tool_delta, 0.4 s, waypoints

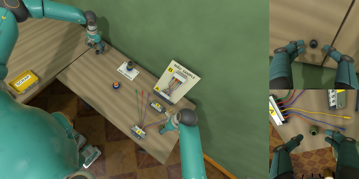R 261 721 113, -1 100 1, 75 0 66, 60, tips 0 -39 145, 12 38 147, -12 38 147. L -170 744 619, 0 100 0, -91 0 42, 54, tips 0 36 146, 12 -35 147, -12 -35 147. Camera 794, 11 91 40, 99 -12 0

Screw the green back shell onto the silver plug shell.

R499500504500500496501t500500500i500500500m500500500 L500500500500500500501t500500500i500500500m500500500
